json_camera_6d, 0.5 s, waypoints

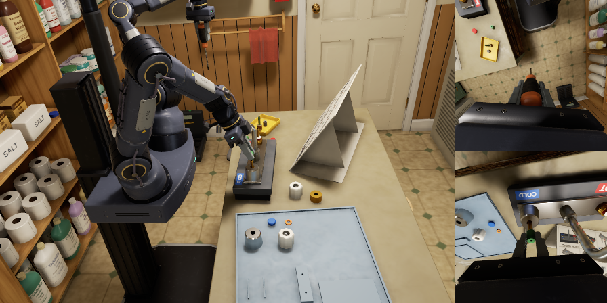R 74 7 1225, 49 75 44, 16 -58 80, 17. L -100 -481 1570, 10 82 56, -90 -17 40, 29. Base. Camera 867, -10 -82 -57
{"right": {"position": [0.074, 0.007, 1.225], "rotation": [-0.857, 0.323, 0.401, 0.159, -0.575, 0.802], "gripper": 0.017}, "left": {"position": [-0.100, -0.481, 1.570], "rotation": [-0.426, 0.544, -0.723, -0.899, -0.166, 0.405], "gripper": 0.029}, "base": [0.000, 0.000, 0.000]}

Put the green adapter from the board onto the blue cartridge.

{"right": {"position": [0.075, 0.010, 1.224], "rotation": [-0.857, 0.323, 0.401, 0.159, -0.574, 0.803], "gripper": 0.000}, "left": {"position": [-0.100, -0.481, 1.570], "rotation": [-0.426, 0.544, -0.723, -0.899, -0.166, 0.405], "gripper": 0.000}, "base": [0.000, 0.000, 0.000]}
